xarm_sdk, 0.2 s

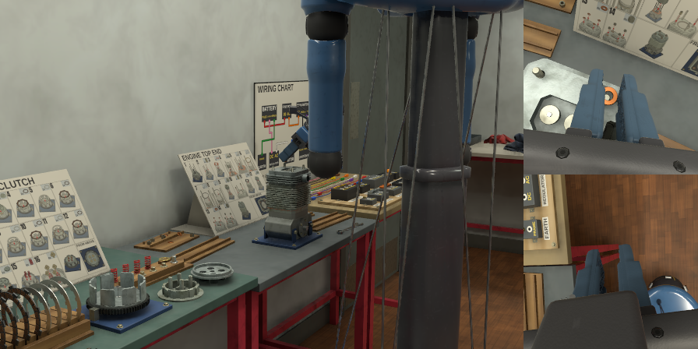R 364 -390 1064, 44 -26 -86, -74 -65 -18, 17. L 438 168 1048, 48 52 -71, 74 -67 0, 17. Base. Camera -1507 1096 1349, 90 -39 -17, -40 -92 0
right.set_servo_cartesian([364.4, -390.0, 1064.2, -168.0, -28.8, -54.7])
right.set_gripper_position(158)
left.set_servo_cartesian([438.2, 167.8, 1048.1, -179.9, -45.0, 47.5])
left.set_gripper_position(151)
base.move(0.0, 0.0, 0.0)

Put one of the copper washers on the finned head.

right.set_servo_cartesian([364.5, -389.8, 1064.3, -168.0, -28.8, -54.6])
left.set_servo_cartesian([437.3, 168.2, 1040.6, -179.8, -45.0, 47.5])
left.set_gripper_position(80)
base.move(-0.1, 0.0, 0.0)
